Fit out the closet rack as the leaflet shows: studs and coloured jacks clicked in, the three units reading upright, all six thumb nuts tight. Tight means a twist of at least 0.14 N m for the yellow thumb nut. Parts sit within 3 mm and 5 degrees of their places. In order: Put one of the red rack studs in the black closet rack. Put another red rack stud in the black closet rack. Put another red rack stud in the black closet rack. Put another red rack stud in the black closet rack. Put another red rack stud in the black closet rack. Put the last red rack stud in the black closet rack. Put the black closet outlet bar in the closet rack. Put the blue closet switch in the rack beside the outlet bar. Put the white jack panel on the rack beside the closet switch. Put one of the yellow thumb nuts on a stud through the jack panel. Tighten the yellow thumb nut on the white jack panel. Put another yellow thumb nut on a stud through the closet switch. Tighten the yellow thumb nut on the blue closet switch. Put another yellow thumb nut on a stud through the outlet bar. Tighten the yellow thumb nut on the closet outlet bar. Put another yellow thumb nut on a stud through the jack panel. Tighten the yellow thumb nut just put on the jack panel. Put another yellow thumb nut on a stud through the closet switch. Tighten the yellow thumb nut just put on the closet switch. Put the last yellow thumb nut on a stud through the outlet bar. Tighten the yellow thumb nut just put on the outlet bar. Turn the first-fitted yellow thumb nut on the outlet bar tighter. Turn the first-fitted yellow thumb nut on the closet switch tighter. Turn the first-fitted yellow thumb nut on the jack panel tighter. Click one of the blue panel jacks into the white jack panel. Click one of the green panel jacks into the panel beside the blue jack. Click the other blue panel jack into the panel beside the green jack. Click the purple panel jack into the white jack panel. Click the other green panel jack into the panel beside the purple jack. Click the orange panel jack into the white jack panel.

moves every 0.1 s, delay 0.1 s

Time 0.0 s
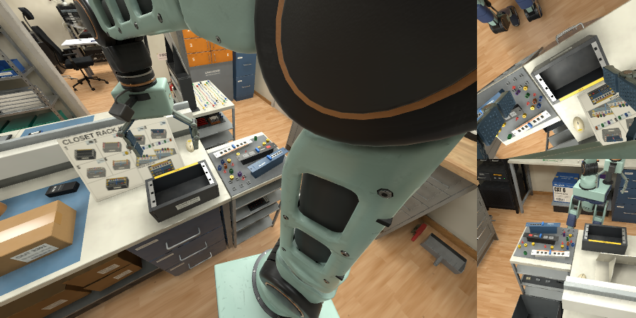C546 R450576335500600499402500480138e515500277

hold
B501498505
B505494518
B510488536
B515483551
B517480560
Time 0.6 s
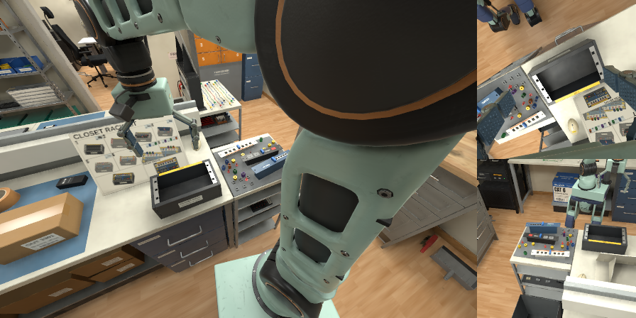C546 R450576335500600499402500480138e515500277

B519479565
B518479563
B516482556
B513486544
B508491528
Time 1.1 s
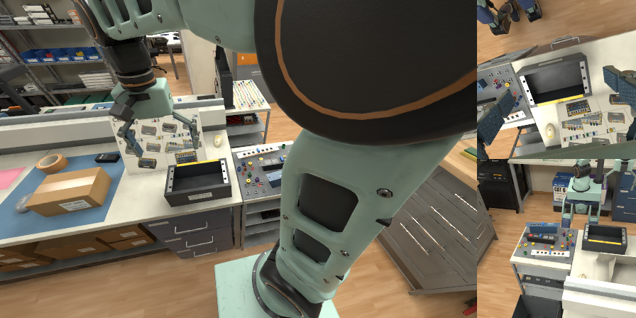C546 R450576335500600500402500480138e515500277

hold
hold
hold
hold
hold
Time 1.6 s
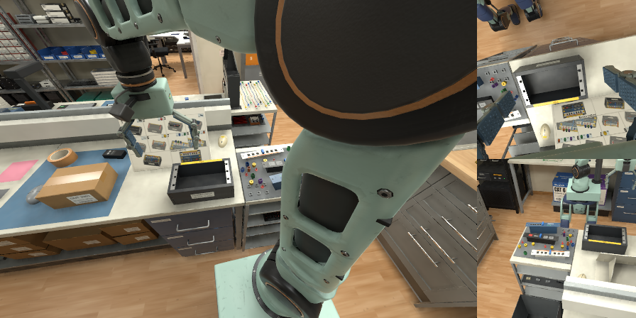C546 R450576335500600499402500480138e515500277

hold
R500500500500500500460
R503497502500500500460
R507496506500499500460
R515504513500494500460
R524516520500487500460
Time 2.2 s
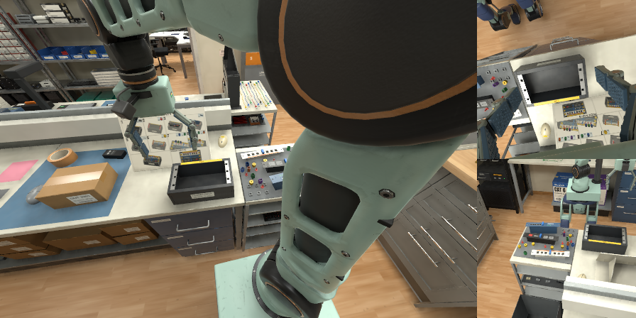C546 R452576337500600499403500478107e516500277

R532528525500479500460
R536536529500472500460
R537540530500467500460
R536541529501464499468
R535540528501463499500
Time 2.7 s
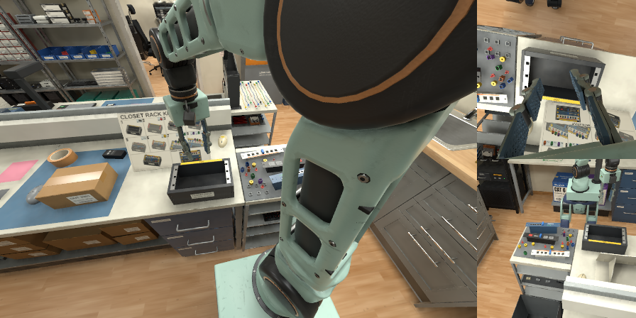C546 R470593351500600499424499435034e516501281

R533539527501462500500
R533540526501462500500
R532540525501463500500
R532541525501462500500
R532543526501462499500
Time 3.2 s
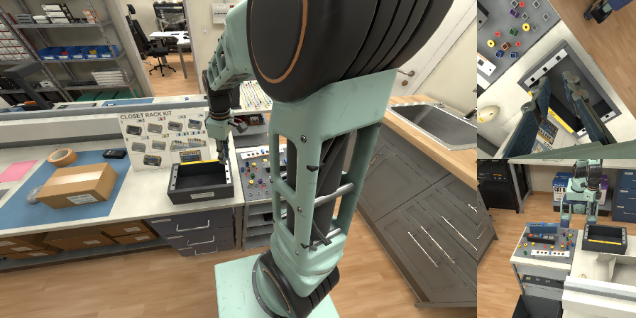C546 R488615365500600499484499401024e513504294

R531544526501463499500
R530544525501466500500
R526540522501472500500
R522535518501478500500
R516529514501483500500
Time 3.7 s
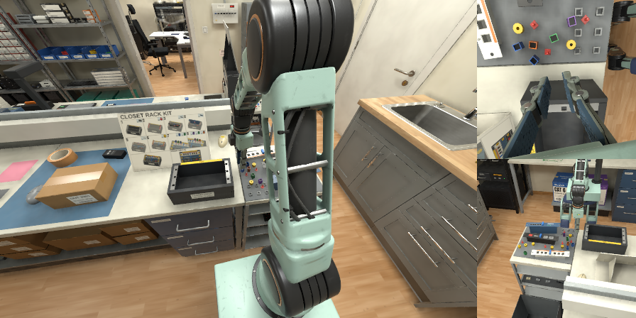C547 R504638378500600499543499410024e515512313

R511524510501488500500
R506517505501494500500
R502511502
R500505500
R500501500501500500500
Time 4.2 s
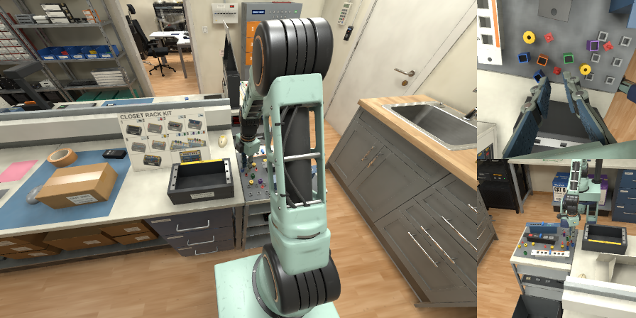C546 R509648381500600499556499417024e516516320

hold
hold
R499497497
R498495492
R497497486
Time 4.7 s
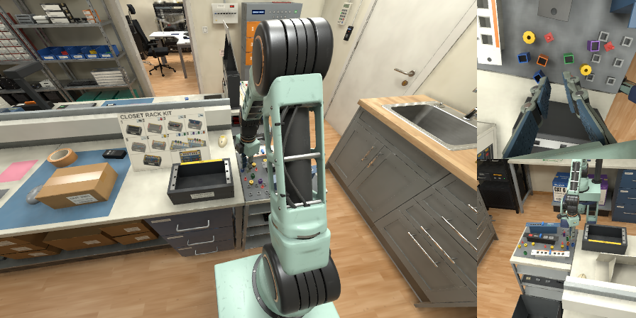C547 R508647380500600500556500417024e516515318

R496501483
R497504487
R498506494
hold
hold
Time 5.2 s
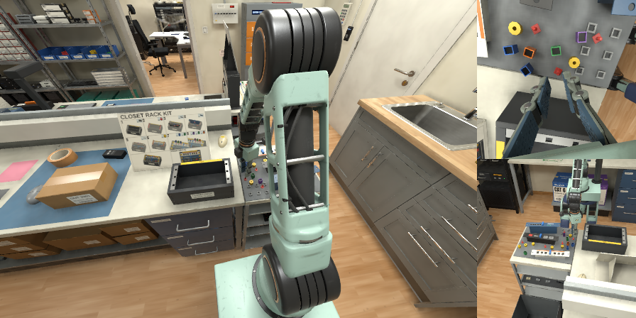C546 R507649375500600500556500417024e516514316

hold
R500509497499500500491
R500518495e494507509
R500522496
R499519499
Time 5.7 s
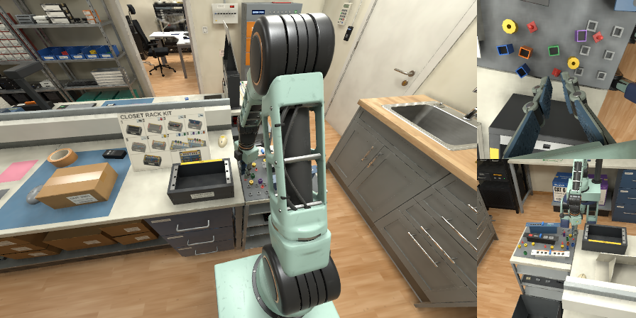C547 R507654373500600499556499417015e514516319

R500514500
R500508501500500500485
R500503500
hold
hold
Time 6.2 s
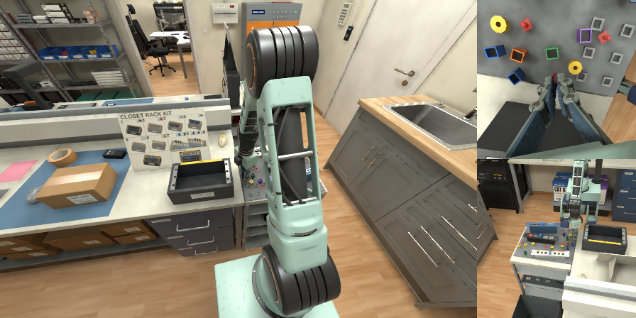C546 R507659373500600499556499417005e514518322

R500500500
hold
R500499500
R500494500
R500485500
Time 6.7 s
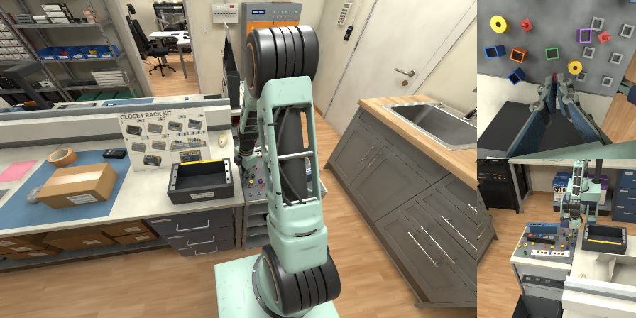C547 R507658373500600499556499417004e514518321

R498471500
R495459499500499500500
R485452499500498500500
R474452500500497500500
R462457500499496500500
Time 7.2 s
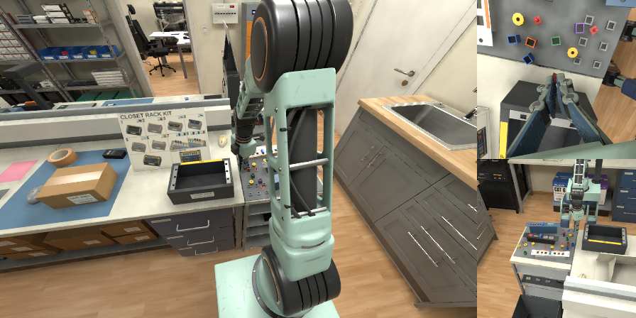C546 R500636373500600500558500419004e515509308

R453465499499496500500
R446474499499495500500
R442481499500495500500
R441488500500495500500
R440493499500495501500
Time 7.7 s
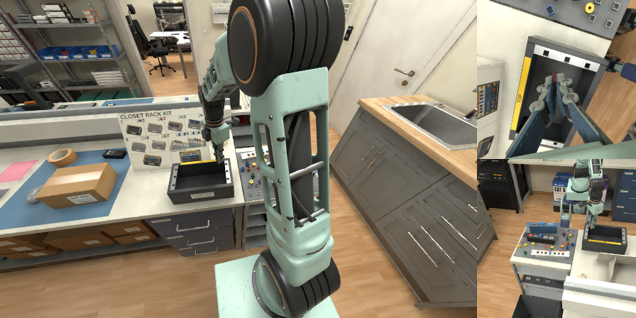C546 R472623373501600500565499424004e507510306

R440498499500495501500e474512509
R440501499500495501500e471514510
R441504499500496501500
R445508500501496501500
R451511500501496501500
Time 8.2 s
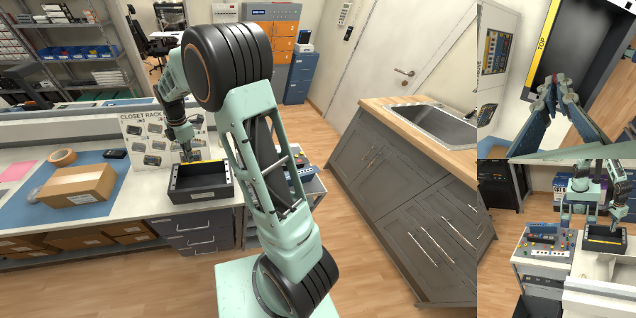C546 R440624373500600499572499430004e492518312

R460512499
R471513500500499501500
R480514500500499501500
R489512500
R496509500
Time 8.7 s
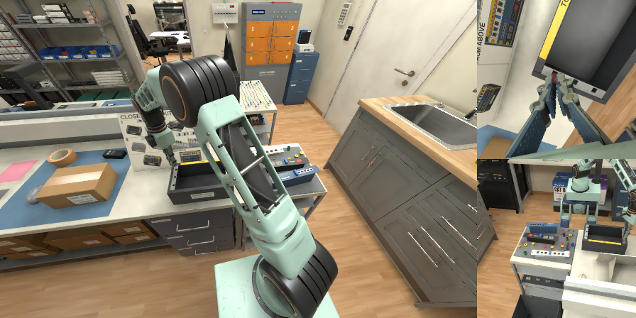C547 R425631372500600499574499432004e483527316

hold
R501502500
hold
hold
R500505500500499500500
R500510500501498500500
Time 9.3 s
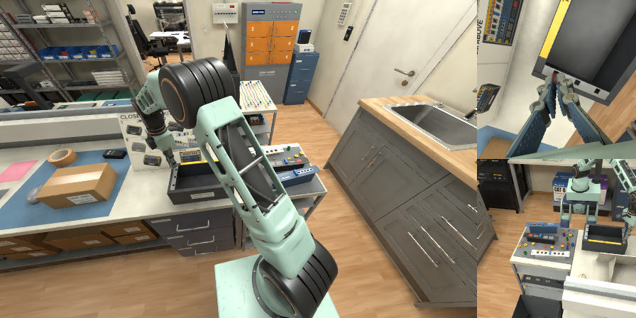C546 R425632372500600499574500432004e483527317

R500510500
R500506500
R500506500
R500507500
R500508500
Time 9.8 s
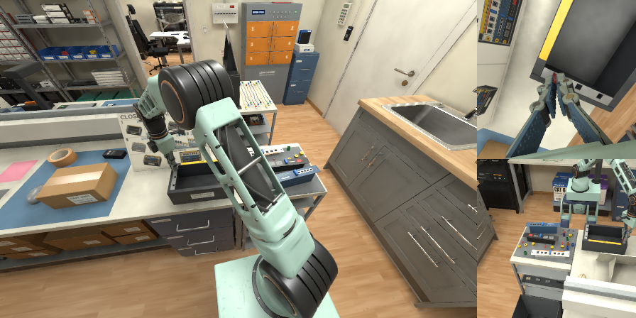C546 R425637372500600500575500434004e482528317

R500508500
R500509500
hold
R500507500499500499500
R501503501
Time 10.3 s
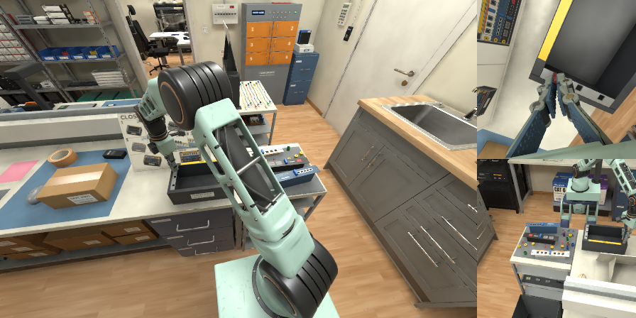C546 R425638373500600501575501434004e481529318

R501500501
R501498500
R501497500
hold
hold
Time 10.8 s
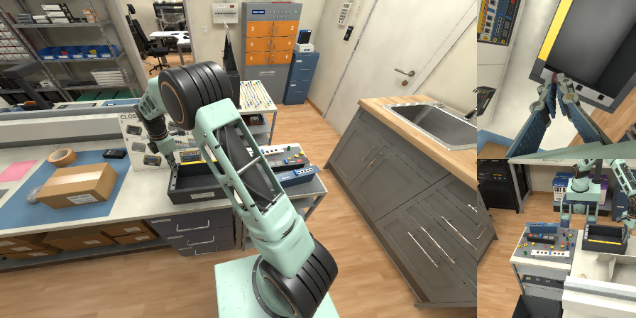C547 R425638372500600500575500434004e482528317

R500499500
hold
hold
hold
R500500500
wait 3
R500500500500500500510
R500500500500500500509
hold
hold
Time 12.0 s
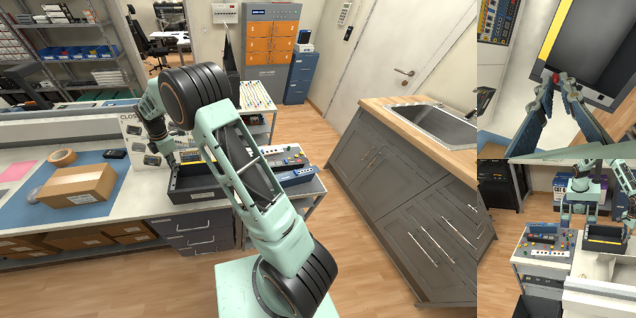C546 R425638372500600500575500434015e482529317

R500498500
R500492500
R502484501500500500509
R510476502500501500500
R521473504500502500500
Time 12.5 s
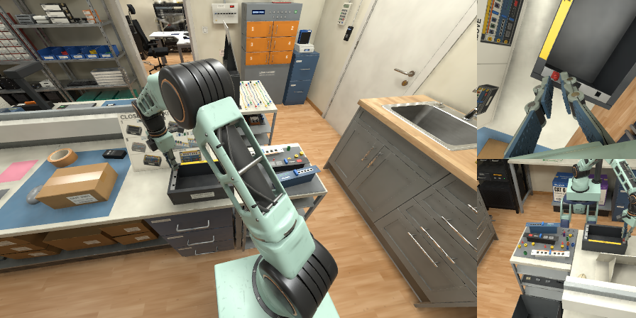C547 R427631373500600500574500433023e484526316

R539479506500505500500
R554487509500507500500
R561494511499508500500
R563500512499509500500
R563505511500510499500
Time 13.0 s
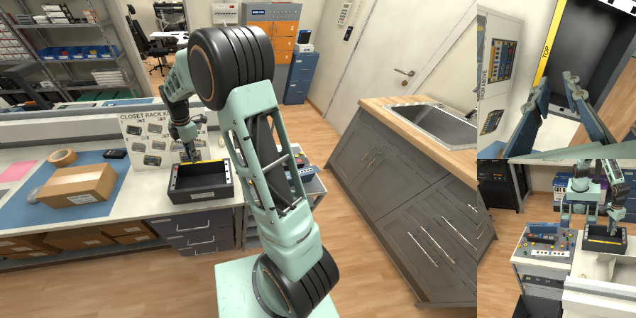C546 R455625378499600500565500424024e499516312

R562507511500511499500
R562510511500511500500
R563513511500511500500e517497502
R563515511500511499500
R561517511500510499500
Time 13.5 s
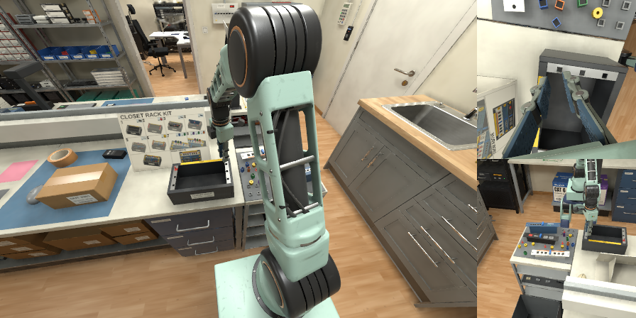C546 R489631383499600500548501412024e510513313

R559520511500509499500
R556522510500509500500
R550523508500508500500
R541524507500506499500
R528524505500504499500
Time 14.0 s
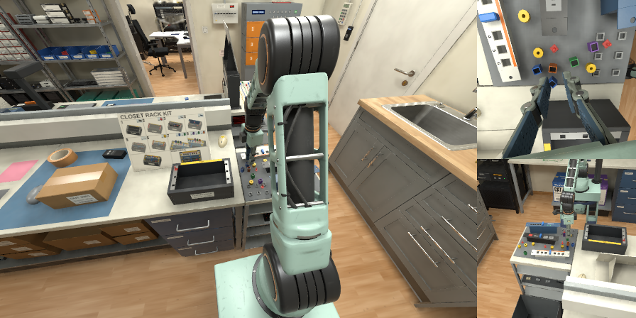C546 R517643388499600500534500406024e519517321

R517521504500503499500
R509516502
R503510501
R500505500501500500500
hold
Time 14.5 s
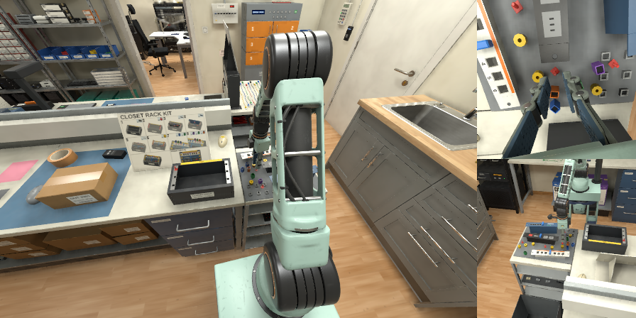C546 R522651389500600500532500405024e521520325

hold
hold
R500507500500500500491
R500514501
R500517501
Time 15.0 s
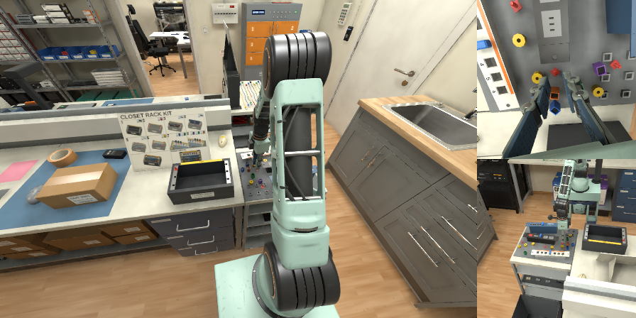C546 R522654389500600500531500405017e521522327

R500515500
R500511500
R500507500500500500485
R500503500
hold
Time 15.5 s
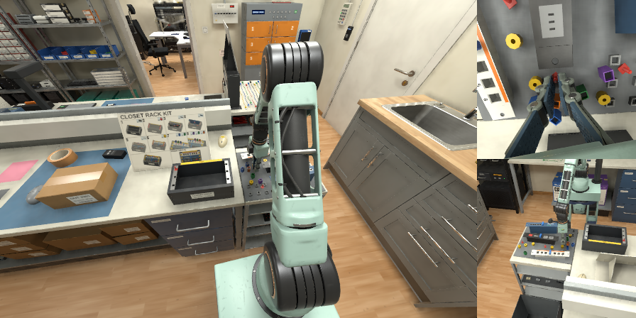C546 R522659389500600500532500405005e521524330

hold
hold
hold
R500499500
R499493500e496497496
R497484499
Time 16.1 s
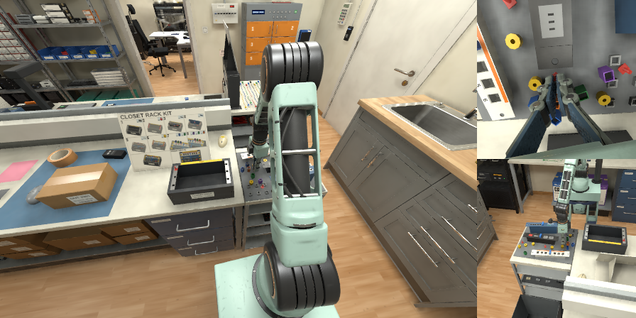C546 R522658389500600500531500405004e520524329

R488471496500502500500
R478462494500505500500
R464459490499508500500
R453463487499509500500
R446470485500510500500
